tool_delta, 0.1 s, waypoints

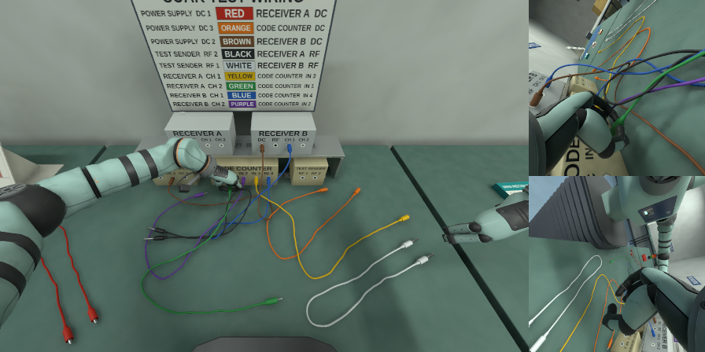R 350 352 178, -12 94 32, -94 0 -33, 9, tips 15 24 90, 15 54 92, 6 37 62. L -110 517 412, 1 99 17, -100 1 1, 1, tips 15 -29 90, 16 -48 92, 6 -38 52. Base. Head 0 39. Camera 552, 0 74 68, 100 0 0

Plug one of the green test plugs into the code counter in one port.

R500500500500500501501t500500500i500501500m500500500 L499499501500500501499t503480487i504519486m500500501 B500499500 E502499
